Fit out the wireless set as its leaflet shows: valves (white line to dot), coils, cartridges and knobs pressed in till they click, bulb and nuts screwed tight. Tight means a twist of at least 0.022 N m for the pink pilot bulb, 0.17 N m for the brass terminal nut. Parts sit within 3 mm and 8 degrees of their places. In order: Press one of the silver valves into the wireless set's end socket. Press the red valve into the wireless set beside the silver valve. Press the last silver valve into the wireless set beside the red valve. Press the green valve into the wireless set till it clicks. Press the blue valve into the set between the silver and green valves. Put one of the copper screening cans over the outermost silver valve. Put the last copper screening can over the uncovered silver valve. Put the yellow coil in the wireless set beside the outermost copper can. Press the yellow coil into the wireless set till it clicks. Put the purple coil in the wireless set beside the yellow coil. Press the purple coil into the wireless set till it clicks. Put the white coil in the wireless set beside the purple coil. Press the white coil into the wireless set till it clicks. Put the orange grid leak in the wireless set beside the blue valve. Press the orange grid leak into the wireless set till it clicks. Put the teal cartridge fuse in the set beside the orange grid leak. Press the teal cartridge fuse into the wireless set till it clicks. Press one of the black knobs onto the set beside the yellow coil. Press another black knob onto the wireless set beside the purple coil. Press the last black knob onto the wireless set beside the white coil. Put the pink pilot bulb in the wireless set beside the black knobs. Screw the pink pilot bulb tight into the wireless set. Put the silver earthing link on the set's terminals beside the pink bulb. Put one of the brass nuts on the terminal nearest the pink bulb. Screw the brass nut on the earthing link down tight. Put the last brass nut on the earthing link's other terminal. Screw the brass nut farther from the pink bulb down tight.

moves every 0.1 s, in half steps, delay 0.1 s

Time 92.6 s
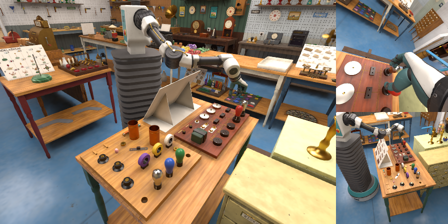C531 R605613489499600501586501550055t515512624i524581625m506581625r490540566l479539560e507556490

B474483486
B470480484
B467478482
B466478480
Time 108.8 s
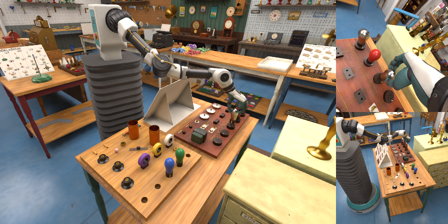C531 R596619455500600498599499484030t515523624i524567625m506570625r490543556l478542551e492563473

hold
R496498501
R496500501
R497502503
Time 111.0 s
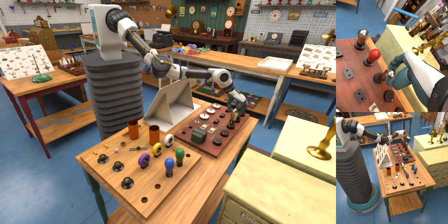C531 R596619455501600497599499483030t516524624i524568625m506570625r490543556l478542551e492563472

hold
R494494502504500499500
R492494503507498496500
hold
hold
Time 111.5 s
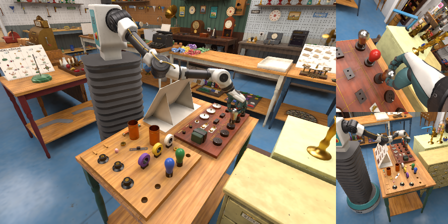C531 R596619455502600500599498484030t516524624i524568625m506570625r490543556l478542551e491563470

hold
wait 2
R498496501500498500500
R498496501500494500500
R498498501500490500500
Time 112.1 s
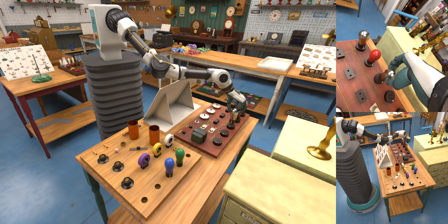C531 R596619455502600501599498485030t516524624i524568625m506570625r490543556l478542551e490563470

R498498501500490500500
R499498503500492500500
hold
R494498502
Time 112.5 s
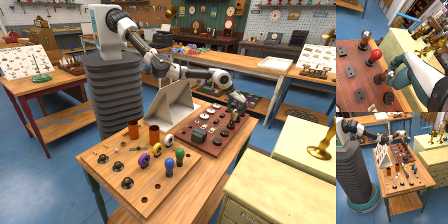C531 R596620455502600501600498491030t516524624i524568625m506570625r490543556l478542551e491562470

R494502502
R496504501
R496506501
R496510501
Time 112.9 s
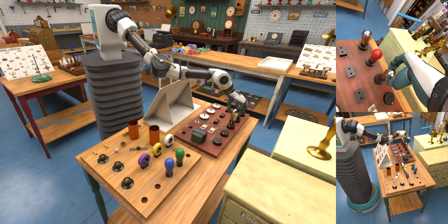C531 R596620455503600501600498491030t516524624i524568625m506570625r490543556l478542551e492562470

R494514502
R494518502
R496498501500500500500
hold
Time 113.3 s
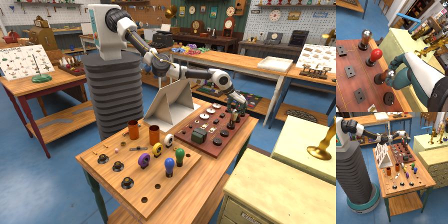C531 R596620455503600501600497491030t516524624i524568625m506570625r490543556l478542551e492562471

hold
hold
Rt499514497i499494499
hold
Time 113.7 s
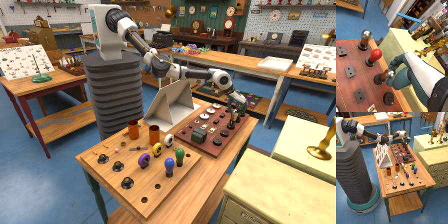C531 R596620454503600501600497491030t516524624i524568625m506570625r490543556l478542551e492562470

R495496504
R495492504
R496490501
hold
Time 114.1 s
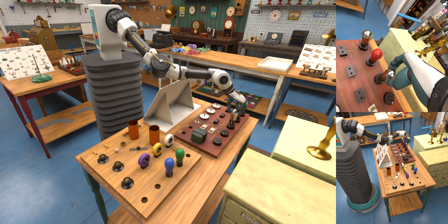C531 R596620455503600501600497491030t515523624i524568626m506570625r490543556l478542551e491562470

hold
hold
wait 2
R496492501501504502500
R497492503503508501500
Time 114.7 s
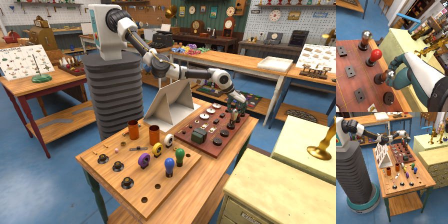C531 R596619455503600501600497491030t515523624i524567626m506570625r490543556l478542551e491562469

R497492503503512501500t502515496i499495498
R497494503503510501500
R497494503501506502500
hold
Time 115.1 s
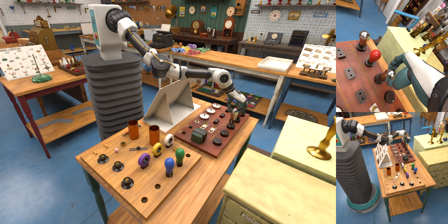C531 R596619455502600502599499485030t515524624i524568625m506570625r490543556l478542551e491562470

hold
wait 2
R496496501500502500500
R496496499500506500500t500514497
R496496499499508498500
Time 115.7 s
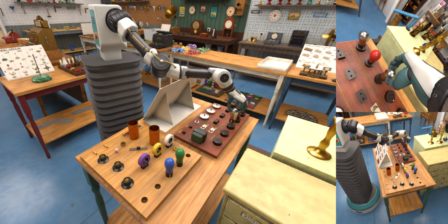C531 R596619455501600502599499484030t516524624i524568625m506570625r490543556l478542551e492562471

R496498499499510498500
R496498499500510500500
R496498499500510500500
hold
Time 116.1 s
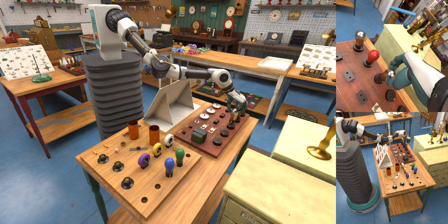C531 R596619454502600502597499477030t515523624i524568625m506570625r490543556l478542551e491563471

hold
R498496501
R498500501
R496504501
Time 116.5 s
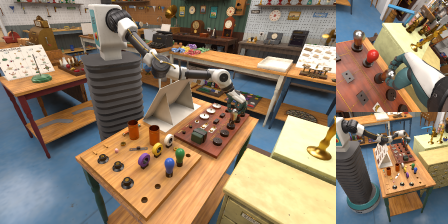C531 R596620454502600502597499475030t515523624i524568625m506570625r490543556l478542551e491563471

R496506501
R496508501
R494510502
R494514502
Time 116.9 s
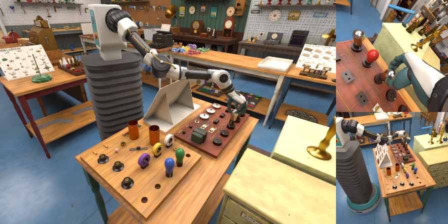C531 R596620454502600502597498475030t515523624i524568625m506570625r490543556l478542551e492563472

R494518502
R499498503
R497496503
hold
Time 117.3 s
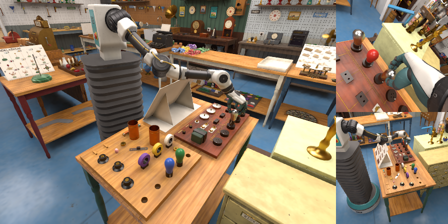C531 R596620454502600502597498475030t515524624i524568625m506570625r490543556l478542551e492563473

hold
R494498502
hold
R494498502
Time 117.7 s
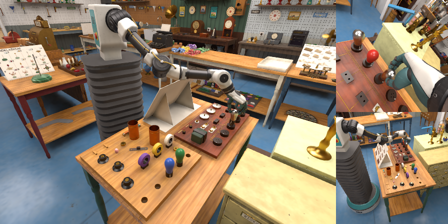C531 R596620454502600502597499475030t515524624i524568625m506570625r490543556l478542551e492563472

R494494502
R494490502
R496490501
hold
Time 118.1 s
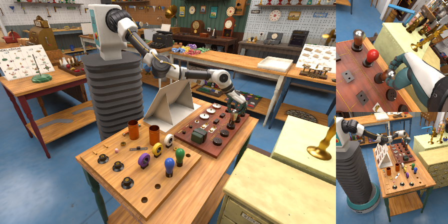C531 R596620454502600502597499475030t515523624i524568625m506570625r490543556l478542551e491563471

hold
hold
hold
R497494503498496501500
R496492506496492499500
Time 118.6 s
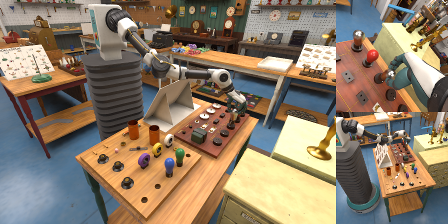C531 R596619454502600502597499475030t515523624i524568625m506570625r490543556l478542551e491563471

R496492508493488498500
R496494508493488498500
R497494505496492499500
hold
